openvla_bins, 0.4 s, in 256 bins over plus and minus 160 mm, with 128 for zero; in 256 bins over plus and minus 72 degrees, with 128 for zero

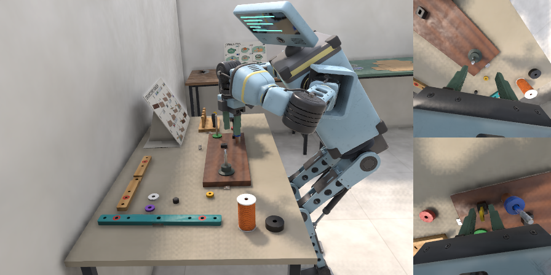R 141 -29 1502, 10 92 39, -5 39 -92, 29. L 92 -32 1116, 7 92 38, 46 31 -84, 62. Base. Camera 617, -7 -92 -38

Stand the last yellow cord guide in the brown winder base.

126 109 123 128 128 128 69 128 128 128 128 128 128 144 128 128 128
